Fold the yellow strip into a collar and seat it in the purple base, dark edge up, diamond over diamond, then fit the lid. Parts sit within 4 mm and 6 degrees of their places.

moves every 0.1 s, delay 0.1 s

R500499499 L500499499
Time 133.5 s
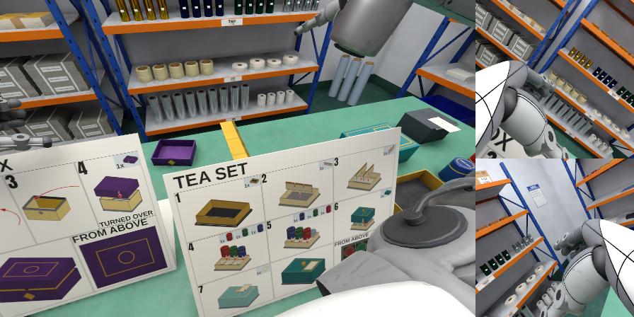C545 R549525391463535586585476546104t509490633i525612635m507613635r489613631e627529314 L415546316558530576579504439104t509510633i525388635m506387635r489387631e352583217 E474545

R500498499 L500498499
R501494498e500496501 L500494499e500496500
R501489498e500490500 L500489499e501491500
R501484498e499486501 L500484498e500486499
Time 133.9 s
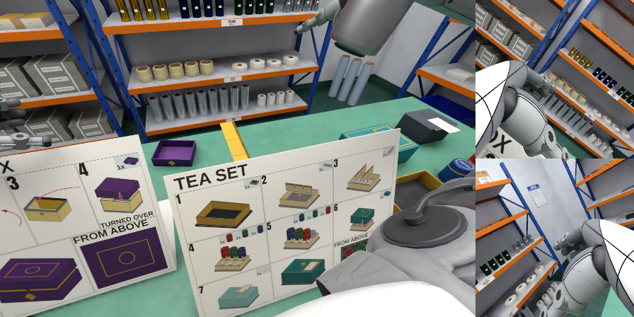C545 R549525391463535586585476546104t509490633i525612635m507613635r489613631e627529314 L415546316558530576579504439104t509510633i525388635m506387635r489387631e352583217 E474545

R500480499e499484502 L500481498e500482500
R500476499e499482503 L500476499e499478502
R500474499e499482503 L500474499e499476503
R501476499e499482502 L501476499e500478502
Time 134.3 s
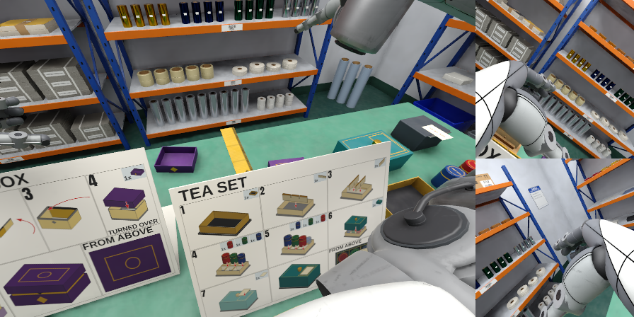C545 R549523391463535586585476546104t509490633i525612635m507613635r489613631e627530314 L415545316558530576579504439104t509510633i525388635m506387635r489387631e352584217 E474545

R501478498e499481502 L500478499e500479501
R500480498e499482502 L500480498e500481499
R500480498e499483502 L500480498e500482500
R501480499e499483502 L500480499e501482501
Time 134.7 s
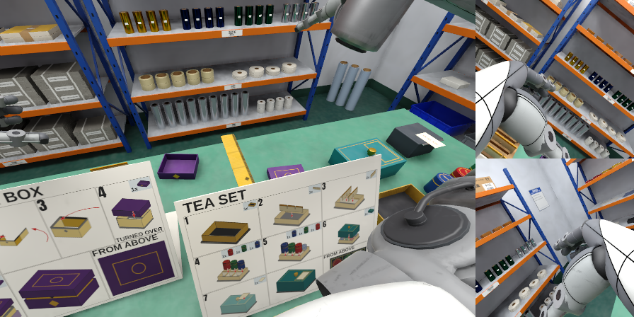C545 R549523391463535586585476546104t509490633i525612635m507613635r489613631e627529314 L415544315558530576579503439104t509510633i525388635m506387635r489387631e352583217 E474545

R501478499e500482502 L500479499e501481500
R500478499e499481502 L501479499e500480500
R500479498e499481502 L500479499e500480500
R501479498e499482502 L500479498e500481500
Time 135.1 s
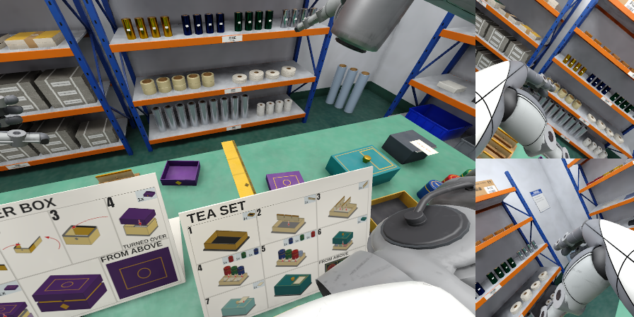C545 R549523391463535586585476546104t509490633i525612635m507613635r489613631e627528314 L415544316558530576579504439104t509510633i525388635m506387635r489387631e352582218 E474545

R501480498e500482502 L500480498e501481500
R501477499e499481502 L500478499e500480501
R500478499e499482502 L500479499e500480501
R500482498e499484502 L500481499e500483500
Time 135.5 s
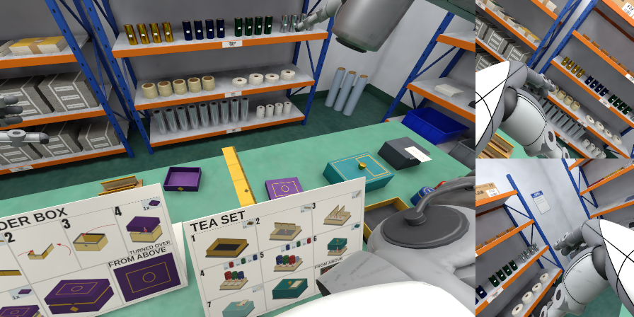C545 R549523391463535586585476546104t509490633i525612635m507613635r489613631e627528314 L415544316558530576579504439104t509510633i525388635m506387635r489387631e352582218 E474545

R500482498e500484502 L500482498e501483500
R501479499e499483502 L500480498e500482500
R501480498e499484502 L500480498e500482500
R500481498e499484502 L500481499e501483500
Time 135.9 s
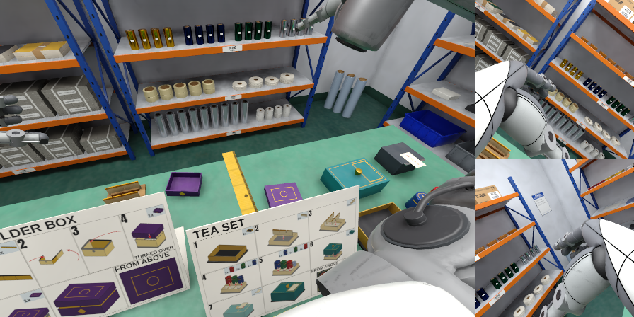C545 R549523391463535586585476546104t509490633i525612635m507613635r489613631e627528314 L415544315558530576579503439104t509510633i525388635m506387635r489387631e352582217 E474545

R500480499e499483503 L501481499e501482500
R501480499e500482502 L501481499e501481500
R501483498e500481501 L500483499e501483498
R501487498e500485501 L500487498e501488498
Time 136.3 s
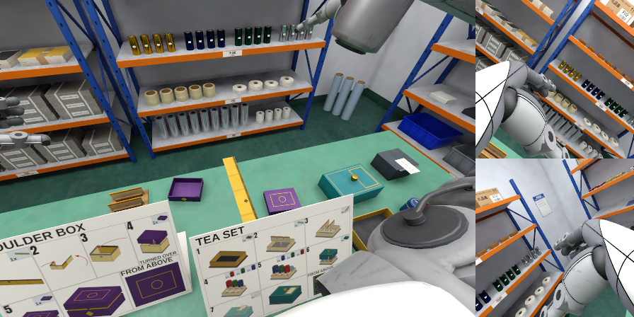C545 R549524391463535586585476546104t509490633i525612635m507613635r489613631e627529314 L415546316558530576579503439104t509510633i525388635m506387635r489387631e352583217 E474545

R500492498e499494502 L500492498e501494499
hold
hold
hold
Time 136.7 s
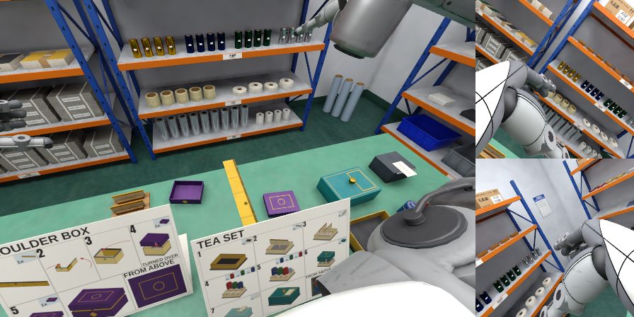C545 R549525391463535586585476546104t509490633i525612635m507613635r489613631e627529314 L415547316558530576579503438104t509510633i525388635m506387635r489387631e353584216 E474545

hold
hold
B500500499
B500501493
B500502484
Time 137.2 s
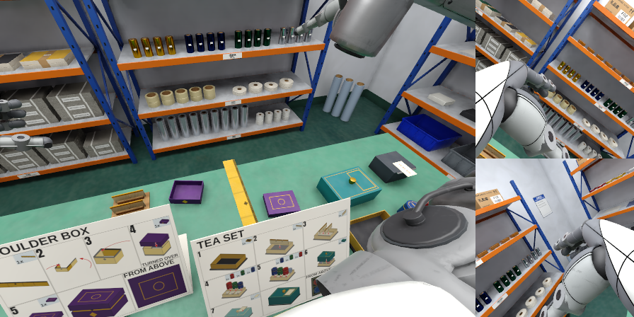C545 R549525391463535586585476546104t509490633i525612635m507613635r489613631e627529313 L415546315558530576579504439104t509510633i525388635m506387635r489387631e352584217 E474545

B500503474
B500504465
B500504456
B501505448
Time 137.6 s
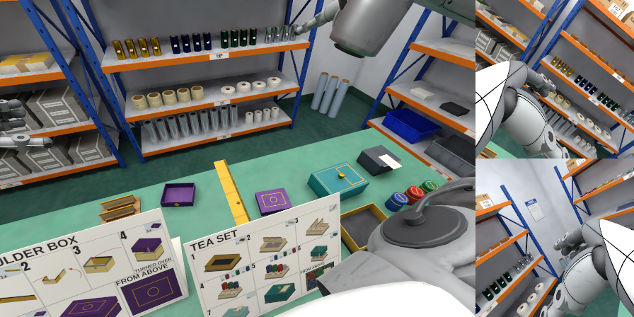C545 R549525391463535586585476546104t509490633i525612635m507613635r489613631e629529311 L415546315558530576579503438104t509510633i525388635m506387635r489387631e352584219 E474545

B501506441
B500507434
B500508429
B501508426
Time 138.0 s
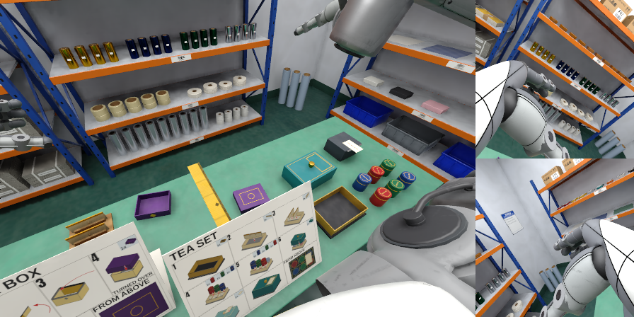C545 R549525391463535586585476546104t509490633i525612635m507613635r489613631e629529310 L415546315558530576579503438104t509510633i525388635m506387635r489387631e352583220 E474545

B501508423
B501508421
B501509419
B501509421
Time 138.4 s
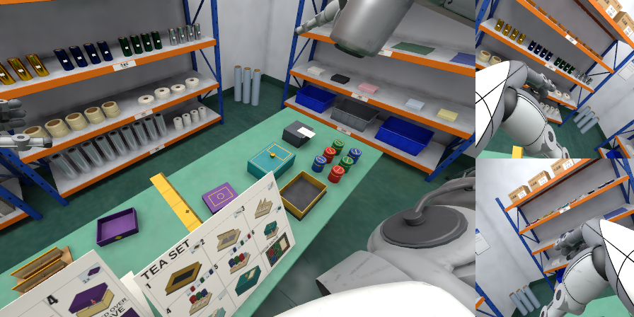C545 R549525391463535586585476546104t509490633i525612635m507613635r489613631e629529310 L415546316558530576579503438104t509510633i525388635m506387635r489387631e352584221 E474545

B500508423
B500507426
B501507430
B501507435
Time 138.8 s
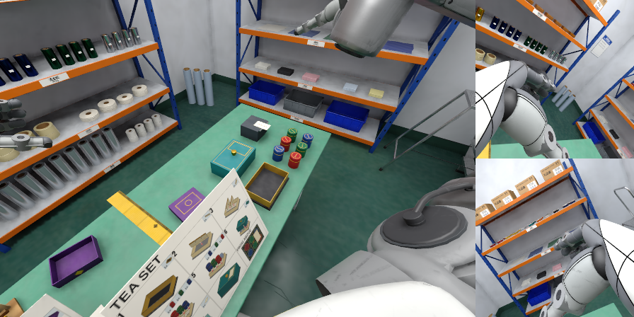C545 R549525391463535586585476546104t509490633i525612635m507613635r489613631e629529311 L415546315558530576579504438104t509510633i525388635m506387635r489387631e352584220 E474545

B500506442
B500506448
B500505456
B500504465
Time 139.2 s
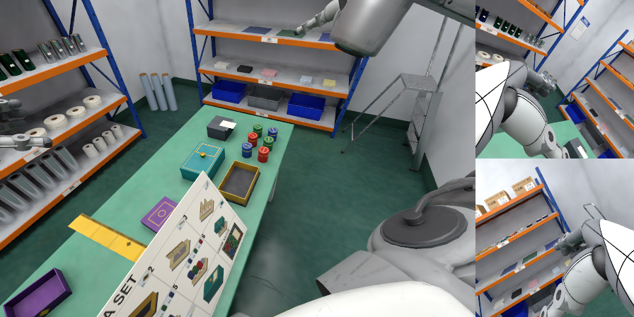C545 R549525391463535586585476546104t509490633i525612635m507613635r489613631e628528312 L415546315558530576579504438104t509510633i525388635m506387635r489387631e352583219 E474545

B500502475
B500501485
B500501494
hold
